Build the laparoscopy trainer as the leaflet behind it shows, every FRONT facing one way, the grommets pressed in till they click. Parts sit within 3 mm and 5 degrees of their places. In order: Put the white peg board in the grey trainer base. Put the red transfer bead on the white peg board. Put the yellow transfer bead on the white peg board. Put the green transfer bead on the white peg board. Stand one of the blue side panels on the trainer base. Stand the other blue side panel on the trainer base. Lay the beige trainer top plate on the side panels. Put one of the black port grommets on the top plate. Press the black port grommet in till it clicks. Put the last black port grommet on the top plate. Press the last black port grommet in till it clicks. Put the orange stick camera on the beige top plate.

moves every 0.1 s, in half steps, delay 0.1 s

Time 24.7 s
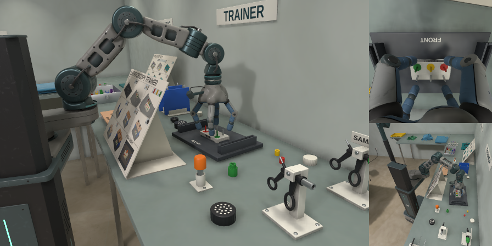C517 R520575495501600502527498596082t500449657i551500657m500551657r449500657e452486488

R487398534498516500500t500511500i488500500m500488500r512500500
R475416567500510502500t500511500i488500500m500488500r512500500
R465448598500498502500t500511500i488500500m500488500r512500500
R458476611500488502500t500511500i488500500m500488500r512500500
R456490617500482502500t500511500i489500500m500489500r511500500
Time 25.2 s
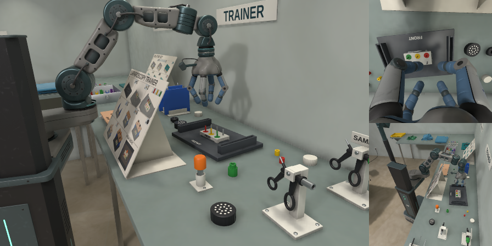C517 R514557513501600501531499595047t500467657i533500657m500533657r467500657e444481496

R455490619500480500500t500503499i495500498m500494498r506500498
R454490616500480500500t500503500i496500500m500496500r504500500
R448492615500480500500t500503499i494500498m500494498r506500498
R440492610500480500500t500509497i487500495m500487495r513500495
R433490607500480500500t500500501i499500500m500499500r502500500
